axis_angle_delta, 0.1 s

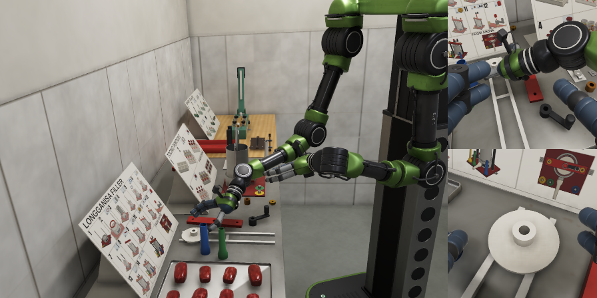R 727 -6 863, 87 7 -49, 13 -99 10, 102, tips 0 -60 145, 12 58 147, -12 59 146. L 481 68 1049, 75 -54 -38, -62 -77 -13, 57, tips 0 38 145, 12 -37 147, -12 -37 147. Base. Camera 871 1117 1567, -20 -91 -36, -97 23 -5

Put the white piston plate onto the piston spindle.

right position: 0.8 -0.1 -1.5; gripper: 10.2; thumb: 0.0 0.0 0.0; index: 0.0 0.0 0.0; middle: 0.0 0.1 0.0
left position: 0.0 0.0 0.0; gripper: 5.8; thumb: 0.0 0.1 0.0; index: 0.0 0.0 0.0; middle: 0.0 0.0 0.0
base: 0.0 0.0 0.0
